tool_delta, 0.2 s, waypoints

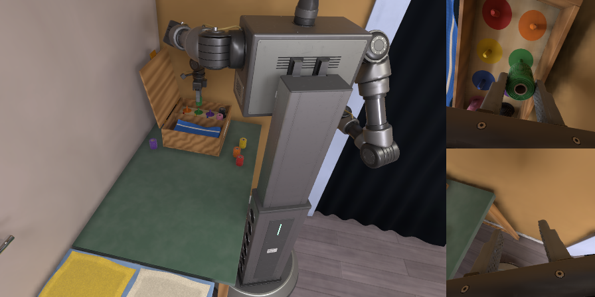R 452 781 1185, -24 72 66, 93 -2 36, 50. L -92 805 1361, 0 100 0, 12 0 99, 37. Base. Camera 969, 4 65 76, 100 -6 0

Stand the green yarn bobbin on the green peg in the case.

R500500500 L502501504500500500490 B500500500
